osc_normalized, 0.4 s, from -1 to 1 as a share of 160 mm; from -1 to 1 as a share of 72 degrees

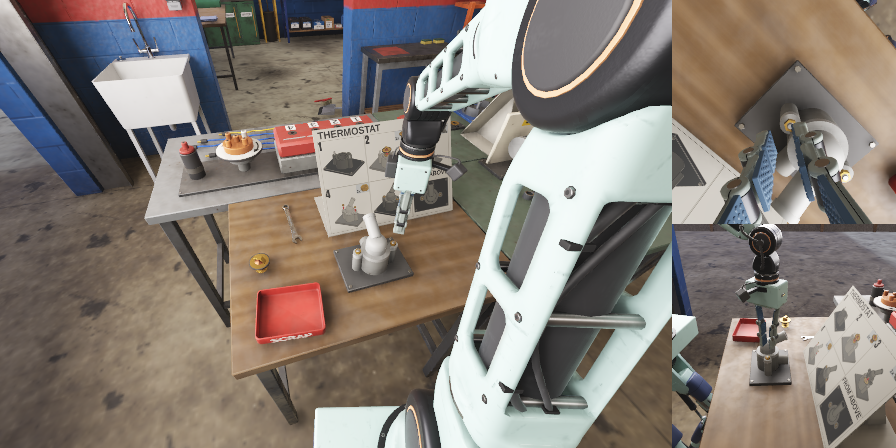R 453 -27 1012, 0 -1 -100, -97 26 0, 19. Base. Camera 1 134 1459, 71 -1 -71, -2 -100 0

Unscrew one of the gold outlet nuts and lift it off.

[-0.006, -0.001, -0.035, 0.002, 0.003, -0.004, 0.73, 0.000, 0.000, 0.000]
